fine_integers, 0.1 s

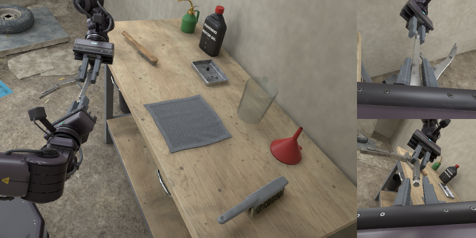R 422 194 1068, -34 93 -10, 69 32 64, 21. L 385 294 1070, 32 -89 -32, -94 -34 0, 19. Camera 770 -289 1600, -13 72 -68, 93 33 17
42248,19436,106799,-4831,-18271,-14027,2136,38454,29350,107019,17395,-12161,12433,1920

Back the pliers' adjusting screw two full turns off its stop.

42184,19400,106842,-4794,-18304,-14068,2136,38432,29358,107104,17377,-12126,12434,8
